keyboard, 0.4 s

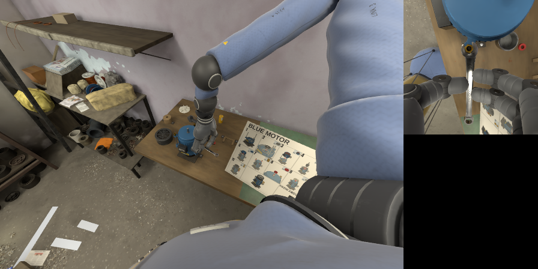R 10 537 385, -1 100 1, 64 0 76, 3, tips 0 -15 159, 15 11 161, -15 11 161. Base. Head -20 49. Camera 711, 0 76 65, 100 0 0

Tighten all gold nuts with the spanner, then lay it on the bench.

> a2 s3 e3 x3
